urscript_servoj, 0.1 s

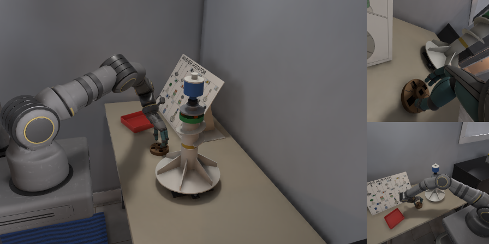R joints -26 71 38 66 -65 88 150, 442 281 44, 0 0 -100, 26 -97 0, 44, tips 13 11 104, 18 68 105, 3 68 105. Torso joints 499. Base. Camera 193 -678 657, 30 83 -47, 95 -31 5
servoj([-0.4587, 1.2415, 0.6711, 1.1441, -1.1414, 1.5437, 2.6181])
rq_move(116)
set_thumb([0.013, 0.011, 0.104])
set_index([0.018, 0.068, 0.105])
set_middle([0.003, 0.068, 0.105])
set_torso([0.499])
set_base([0.000, 0.000, 0.0000])

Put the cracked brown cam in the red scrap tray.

servoj([-0.4667, 1.2697, 0.6586, 1.1346, -1.1479, 1.5239, 2.6283])
rq_move(132)
set_thumb([0.013, 0.014, 0.104])
set_index([0.018, 0.066, 0.105])
set_middle([0.003, 0.067, 0.105])
